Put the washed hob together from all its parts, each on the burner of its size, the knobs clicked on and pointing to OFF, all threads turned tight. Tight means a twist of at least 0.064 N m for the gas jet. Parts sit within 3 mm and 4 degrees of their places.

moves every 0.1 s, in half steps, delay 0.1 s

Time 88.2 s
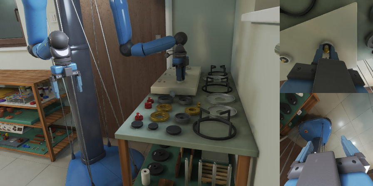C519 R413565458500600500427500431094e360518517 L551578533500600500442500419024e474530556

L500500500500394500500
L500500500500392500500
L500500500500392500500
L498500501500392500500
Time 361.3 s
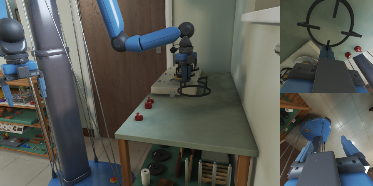C519 R395554411500600500427500432094e343507471 L548565490500600500408500461005e470517506

L493470602500496500500
L495470601
L494472604502498499500
L493476605502496499500
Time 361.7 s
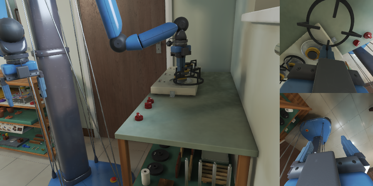C519 R395554411500600500427500432094e343507471 L546559512500600500409500459005e468517510

L495480601
L496486595
L496492582499498498500
L497498570
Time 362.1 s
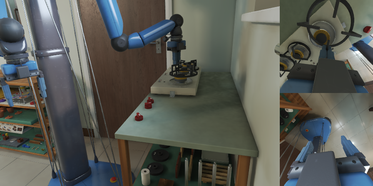C519 R395554411500600500427500432094e343507471 L544555534500600501410500457005e469517515

L498504551
L498510531
L499512516
L500510507
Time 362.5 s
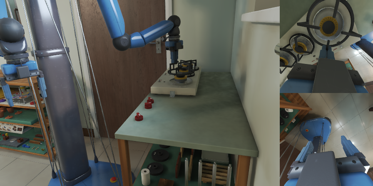C519 R395554412500600500427500432094e343507471 L543557546500600500410500457005e471516517

hold
hold
hold
L497506500497498500500
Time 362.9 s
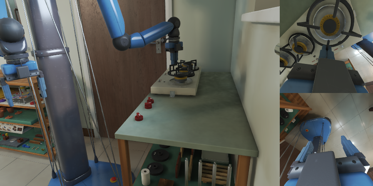C519 R395554411500600500427500432094e343507471 L544558547500600501410501457005e471516518

L497518500
L498526501
L500530500
L500528500
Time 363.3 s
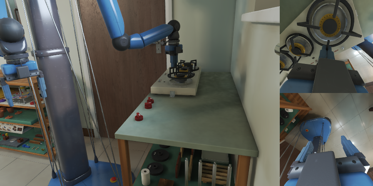C519 R395554411500600500427500432094e343507471 L543563547500600500410500456005e470517517

L499522498
L499516498
L499512498
L500508500
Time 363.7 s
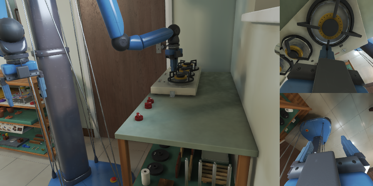C519 R395554411500600500427500432094e343507471 L543569547500600500410500456005e469517517

L500506500
L500504500
hold
hold
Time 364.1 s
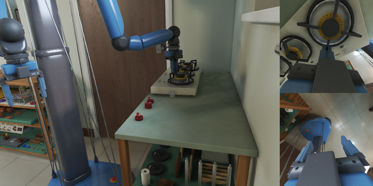C519 R395554411500600500427500432094e343507471 L543570547500600500410500456005e469517517

hold
L499500498
L500506500
L500508500
L500508500500500500512
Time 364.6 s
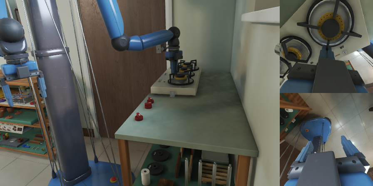C519 R395554411500600500427500432094e343507471 L543571547500600500410500456005e469517517

hold
hold
hold
hold
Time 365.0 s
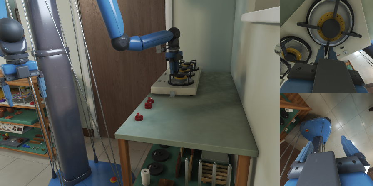C519 R395554411500600500427500432094e343507471 L543572547500600500410500456017e469517517

hold
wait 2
L500486500
L499470498
L499456488
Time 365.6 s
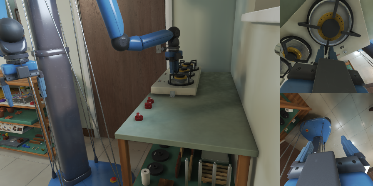C519 R395554411500600500427500432094e343507471 L543570547500600500410500456017e469517517

L497450472500500500510
L494462445
L491482420498502501500
L490494406498504501500
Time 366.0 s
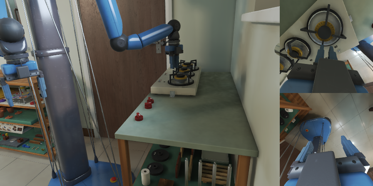C519 R395554412500600500427500432094e343507471 L542561535500600500410500456022e466517514

L488500399500504500500
L486502411
L484504425
L479510424498502501500
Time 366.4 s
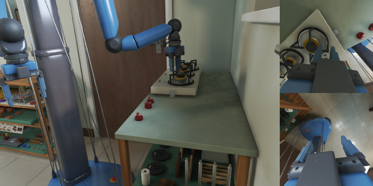C519 R395554411500600500427500432094e343507471 L539561516500600500409500458027e461518511

L470518415498504501500
L461522410
L456522406499502498500
L451522407499504498500
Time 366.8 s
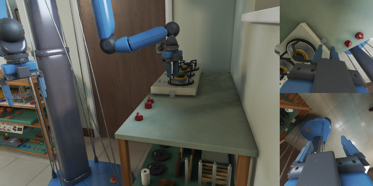C519 R395554411500600500427500432094e343507471 L532565499500600500408500460027e455519510

L446524410
L444524414498502501500
L440522415498502501500
L437522417498502501500
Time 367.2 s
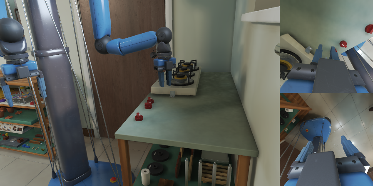C519 R395554411500600500427500432094e343507471 L520570479500600501408500462027e448519512

L434522420498504501500
L430522422
L427522425497502500500
L427520427
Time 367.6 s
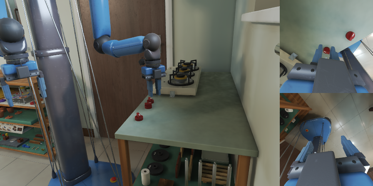C519 R395554411500600500427500432094e343507471 L503576459501600500407501464027e447518516

L427520432498502501500
L439522443
L454522454498502501500
L474522472
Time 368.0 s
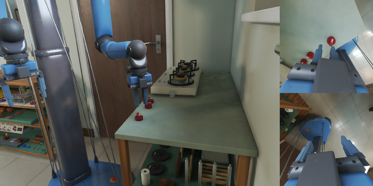C519 R395554411500600500427500432094e343507471 L490580447501600500406501465027e448518516

L488518487
L495510496
hold
hold
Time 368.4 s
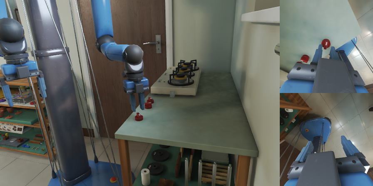C519 R395554411500600500427500432094e343507471 L488583445500600500406500465027e450518515

hold
L503508500500502500500
L503516500500504500500
L501522502500504500500
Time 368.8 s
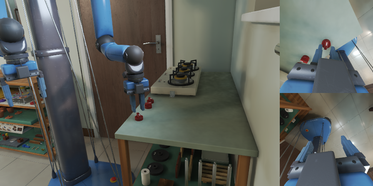C519 R395554411500600500427500432094e343507471 L488585445500600499406500467027e450518515

L500528503
L500524500
L500518500
L500510500
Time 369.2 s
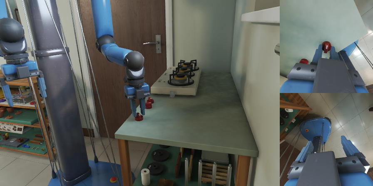C519 R395554411500600500427500432094e343507471 L488590445500600500405500468027e450519514

hold
hold
L500498500500502500472
hold
L500500500
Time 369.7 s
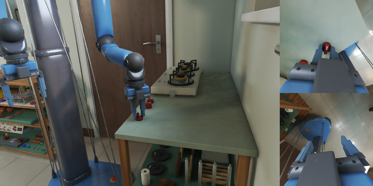C519 R395554411500600500427500432094e343507471 L488591445500600500405500468027e450519514

hold
hold
hold
hold
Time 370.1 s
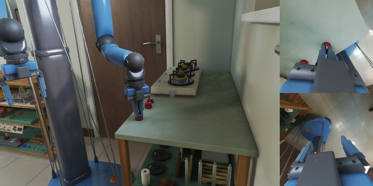C519 R395554411500600500427500432094e343507471 L488591445500600500405500468010e450519514

hold
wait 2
L504488505
L508478511501498502500
L514476522501496502500
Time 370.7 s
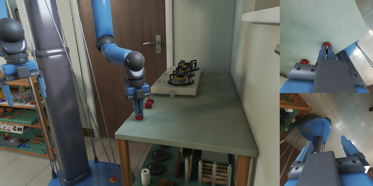C519 R395554411500600500427500432094e343507471 L489589446500600500405500468009e450519514

L522476533500492500500
L535476551502488499500
L547474567502486499500
L554470577500486500500
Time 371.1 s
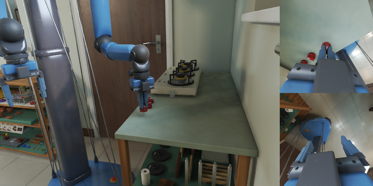C519 R395554411500600500427500432094e343507471 L495584455499600500408500462009e447518517

L558468582500486500500
L557468585502484499500
L557468585502484499500
L554466584502484499500
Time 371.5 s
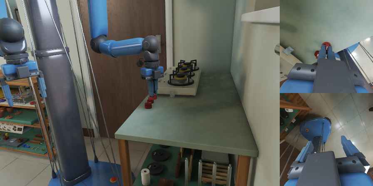C519 R395554411500600500427500432094e343507471 L509576475499600499413499450009e441518517

L552466588502484499500
L549466590503484500500
L548464589503482500500
L546464590502482499500
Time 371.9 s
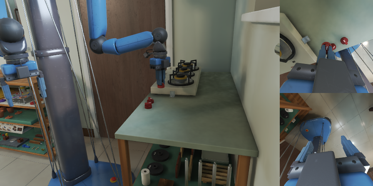C519 R395554411500600500427500432094e343507471 L518569492499600499420499441009e441518513

L545466591502482499500
L544470594502482499500
L541474596503482500500
L538482599503482500500
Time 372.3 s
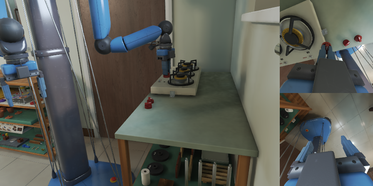C519 R395554411500600500427500432094e343507471 L528562513500600499429499430009e448519510

L536488600503480500500
L533492602502480499500
L530496605502480499500
L527500604501480502500
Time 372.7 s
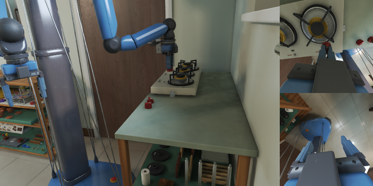C519 R395554411500600500427500432094e343507471 L535560535500600499440500420009e459518512

L524500604501480502500
L520498605502480499500
L515500605502480499500
L511506603502480499500
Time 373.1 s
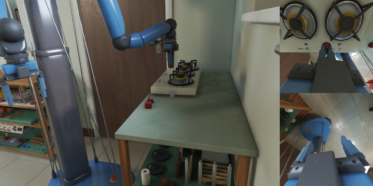C519 R395554411500600500427500432094e343507471 L540560558500600499453499412009e470516519

L508512596502480499500
L505518578503484500500
L503522562501488502500
L501524542500492500500
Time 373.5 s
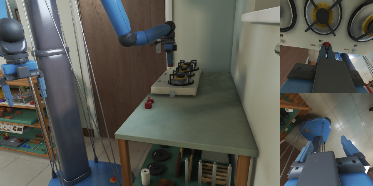C519 R395554412500600500427500432094e343507471 L541563577499600500465500406009e477513529

L499524523
L500520510502498499500
L500512503
L500506500
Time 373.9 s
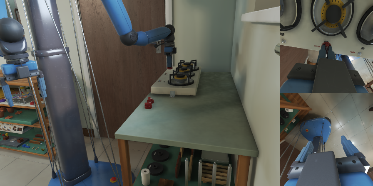C519 R395554411500600500427500432094e343507471 L541568582500600500468500405009e479512532

hold
hold
hold
L491502502
L480506507
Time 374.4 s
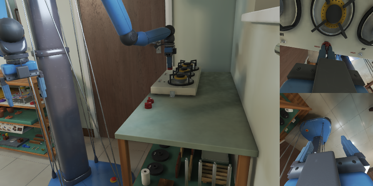C519 R395554411500600500427500432094e343507471 L541569582500600500468500405009e479512532

L470512510
L467514512500502500500
L474514509
L486512505
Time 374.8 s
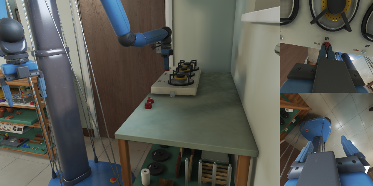C519 R395554411500600500427500432094e343507471 L535571584500600500467500405009e475513531

L496512501
L500512500
L500512500
L500510500
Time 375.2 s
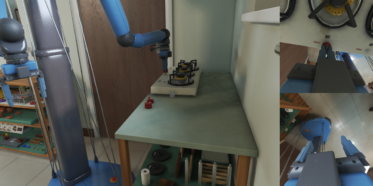C519 R395554411500600500427500432094e343507471 L534574584500600500467500406009e475513531

hold
hold
hold
L500508500
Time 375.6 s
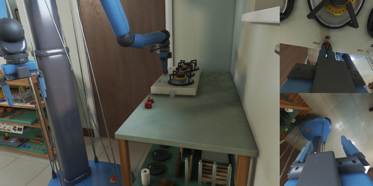C519 R395554411500600500427500432094e343507471 L534575584500600500467500406009e475513531

L500516500
L500518500
L500518500
L499526498
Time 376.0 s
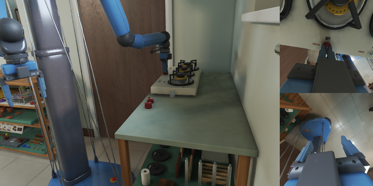C519 R395554411500600500427500432094e343507471 L534577585500600500467500406009e475513531

L499532498
hold
hold
L499522498
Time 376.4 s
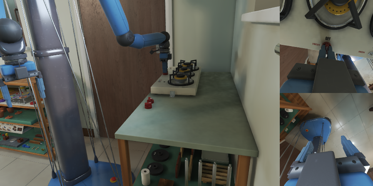C519 R394554411500600500427500432094e343506471 L534578585500600501467501406009e476513531

L499514498
L499504498
L499496498
hold
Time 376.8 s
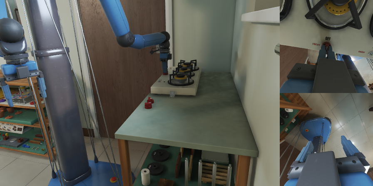C519 R395554412500600500427500432094e343507471 L534578585500600500467500406009e475513531

L500494500
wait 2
L500496500
L500498500498500501512
hold
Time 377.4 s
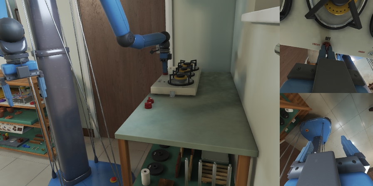C519 R395554411500600500427500432094e343507471 L534578585500600500467500406009e475513531

hold
hold
hold
hold
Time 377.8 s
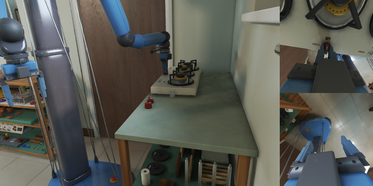C519 R395554411500600500427500432094e343507471 L534577585500600500467500406021e475513531

L497502500500500500500
hold
L499500498
hold
hold
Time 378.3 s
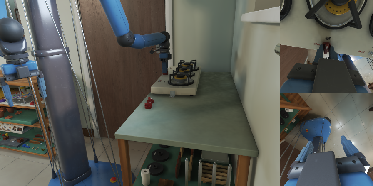C519 R395554411500600500427500432094e343507471 L534578585500600500467500406021e475513531

L502488499
L505472496500500500506
L515458484500498500500
L529452469500496500500
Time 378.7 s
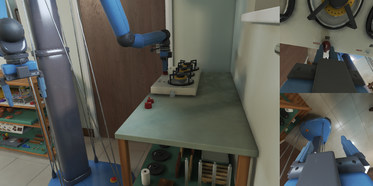C519 R395554411500600500427500432094e343507471 L535573584500600500468500405021e475513531

L543454451500494500500
L552460432500492500500
L547476418500492500500
L534492411498492501500
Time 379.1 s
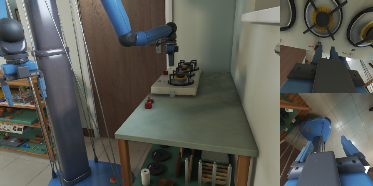C519 R395554411500600500427500432094e343507471 L545564571500600500472500404027e478513528

L519498404498490501500
L505500399500488500500
L491500397499490498500
L483500399499490498500
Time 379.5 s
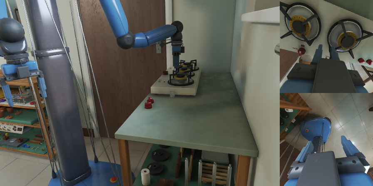C519 R395554411500600500427500432094e343507471 L547564547500600500481500402027e473516518

L475500402500492500500
L464500404498492501500
L457502408497492500500
L455502412497492500500
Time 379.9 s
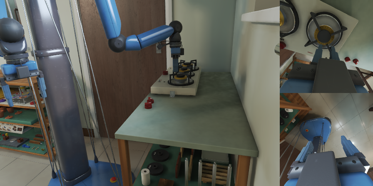C519 R395554411500600500427500432094e343507471 L540564525500600500487500401027e462518512

L456506420500494500500
L457512432500496500500
L453518436498496501500
L444524434498496501500
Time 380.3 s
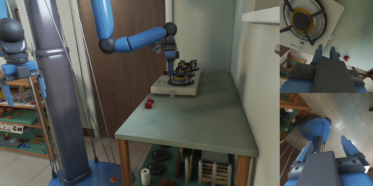C519 R395554411500600500427500432094e343507471 L531565511500600501491501400027e454519510

L439528431497496500500
L435530429497496500500
L433530430500496500500
L433530430500494500500
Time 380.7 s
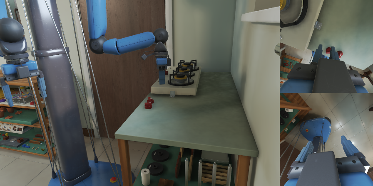C519 R395554411500600500427500432094e343507471 L518572495500600500495500400027e441518512

L435530429
L439528433498496501500
L450528445498496501500
L462530458497496500500
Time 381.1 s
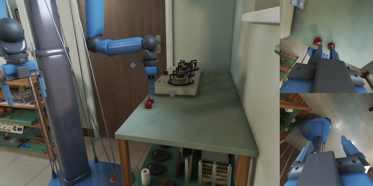C519 R395554411500600500427500432094e343507471 L504578480500600501498501400027e435517520

L477526475
L489518488
L496510495
hold
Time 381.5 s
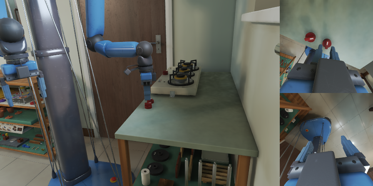C519 R395554411500600500427500432094e343507471 L499583476500600500500500400027e435516523

hold
L502506499
L502516499
L502524499500498500500
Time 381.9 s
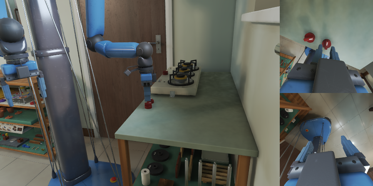C519 R395554411500600500427500432094e343507471 L499585475500600500499500400027e435516523

L502526499
L502524499
L500518500
L500510500
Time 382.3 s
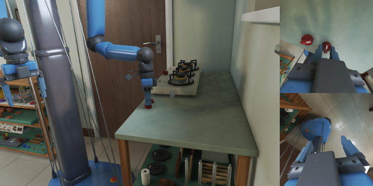C519 R395554411500600500427500432094e343507471 L500590475500600500500500400027e436516522

hold
hold
L500498500500500500472
hold
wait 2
